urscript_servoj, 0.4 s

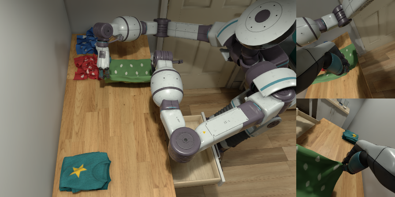R joints 90 46 -46 87 93 -83 -41, 790 -247 1004, 0 -1 -100, 28 96 -1, 0, tips 21 46 154, 31 63 155, 5 63 154. L joints 113 20 -84 118 80 -60 12, 499 -214 1008, 0 0 -100, -5 100 0, 0, tips 21 -46 154, 31 -63 155, 7 -63 155. Torso joints 425. Base. Camera 801 720 2019, -17 -59 -79, -98 20 5
servoj([1.5755, 0.8032, -0.8018, 1.5133, 1.6246, -1.4538, -0.7189]) # right
rq_move(255) # right
set_thumb([0.021, 0.046, 0.154]) # right
set_index([0.031, 0.063, 0.155]) # right
set_middle([0.005, 0.063, 0.154]) # right
servoj([1.9640, 0.3497, -1.4627, 2.0560, 1.3966, -1.0451, 0.2064]) # left
rq_move(255) # left
set_thumb([0.021, -0.046, 0.154]) # left
set_index([0.031, -0.063, 0.155]) # left
set_middle([0.007, -0.063, 0.155]) # left
set_torso([0.425])
set_base([0.000, 0.000, 0.0000])

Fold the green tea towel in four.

servoj([1.5535, 0.7447, -0.8520, 1.5293, 1.5840, -1.3972, -0.6916]) # right
set_thumb([0.026, 0.085, 0.136]) # right
set_index([0.028, 0.038, 0.143]) # right
set_middle([0.007, 0.053, 0.148]) # right
servoj([1.9149, 0.4691, -1.4949, 2.1245, 1.3971, -1.0082, 0.1137]) # left
set_thumb([0.026, -0.086, 0.136]) # left
set_index([0.028, -0.038, 0.143]) # left
set_middle([0.007, -0.051, 0.148]) # left
set_torso([0.427])
set_base([0.000, 0.000, -0.0001])
